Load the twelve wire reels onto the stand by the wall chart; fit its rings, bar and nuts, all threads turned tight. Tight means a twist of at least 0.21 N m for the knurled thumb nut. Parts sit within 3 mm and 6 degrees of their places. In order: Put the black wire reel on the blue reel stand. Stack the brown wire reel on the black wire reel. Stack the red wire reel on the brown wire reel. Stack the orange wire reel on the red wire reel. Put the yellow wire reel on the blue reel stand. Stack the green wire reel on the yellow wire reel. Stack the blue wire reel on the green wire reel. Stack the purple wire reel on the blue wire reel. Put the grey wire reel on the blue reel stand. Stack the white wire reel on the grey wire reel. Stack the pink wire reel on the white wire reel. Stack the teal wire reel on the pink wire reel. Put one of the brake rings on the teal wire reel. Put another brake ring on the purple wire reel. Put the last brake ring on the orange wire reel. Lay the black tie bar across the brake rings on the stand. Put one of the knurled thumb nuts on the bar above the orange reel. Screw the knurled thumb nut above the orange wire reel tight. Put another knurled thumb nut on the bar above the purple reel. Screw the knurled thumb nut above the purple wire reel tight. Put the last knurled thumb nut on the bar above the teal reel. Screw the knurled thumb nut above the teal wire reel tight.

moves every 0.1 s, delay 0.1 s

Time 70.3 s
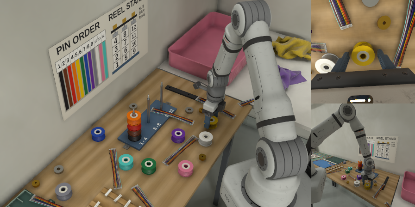C542 R558775533500600501554500584070e567632495

R500500500500500500481
hold
hold
hold
hold
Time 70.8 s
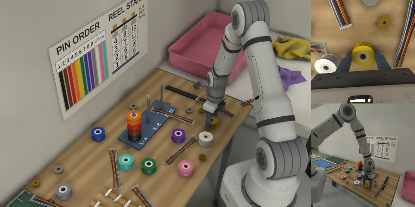C542 R558775533500600501554500584055e567632495

hold
R499489500
R495477500
R484464500
R472458499
R460459499
